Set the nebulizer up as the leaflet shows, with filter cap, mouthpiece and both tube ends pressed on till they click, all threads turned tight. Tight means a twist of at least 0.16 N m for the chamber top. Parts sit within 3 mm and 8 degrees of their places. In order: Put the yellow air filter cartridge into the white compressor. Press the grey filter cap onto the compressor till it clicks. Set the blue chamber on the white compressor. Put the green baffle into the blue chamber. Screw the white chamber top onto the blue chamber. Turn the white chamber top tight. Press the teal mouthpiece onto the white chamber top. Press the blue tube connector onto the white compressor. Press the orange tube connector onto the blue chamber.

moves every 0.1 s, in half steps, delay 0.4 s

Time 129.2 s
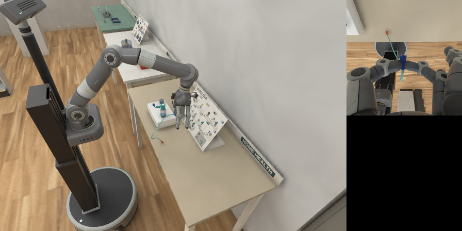C542 R512704480480597489534497406006t500482658i530595677m500511661r470594676e429619495

R486432523475424514500
R486430523475424510500
R484428523474424506500
R482428523472426500500
R478428528472424496500
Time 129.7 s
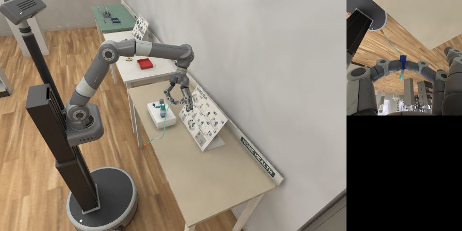C542 R509685485482589459589497455006t500482658i530595677m500511661r470594676e424616502

R473430536473424494500
R469434542477426490500
R466440555479426488500t500515491m500475483
R459450567481424483500t500516490m500473481
R454464580485426481500t500515491i500499500m500476483
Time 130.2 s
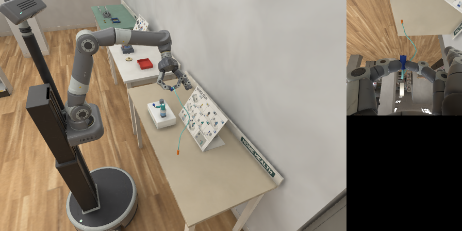C542 R504662492525573437594498535006t500482658i530595677m500511661r470594676e399604500

R449478590487428481500t500516490m500473481
R447492600491436483500
R448502604495446484500i500501500
R452504606499464488500
R452504608
